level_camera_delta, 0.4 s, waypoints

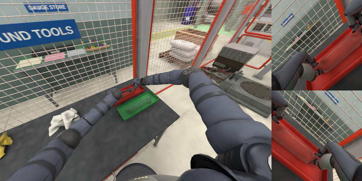R -8 592 623, -11 98 16, -63 -19 75, 0, tips 15 40 125, 23 53 126, 3 50 125, -12 47 122, -27 49 109. L -174 593 508, -10 98 15, 46 18 -87, 0, tips 16 -37 124, 22 -51 126, 6 -50 126, -13 -47 121, -28 -49 109. Base. Head -15 45. Camera 1479, 0 71 71, 100 0 0

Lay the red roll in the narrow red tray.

R503506495488500492500t505537481i496477489m502492495r500500500l500500500 L503504496488500491500t503465482i497522489m499512493r500500500l500500500 B500500500 E500500
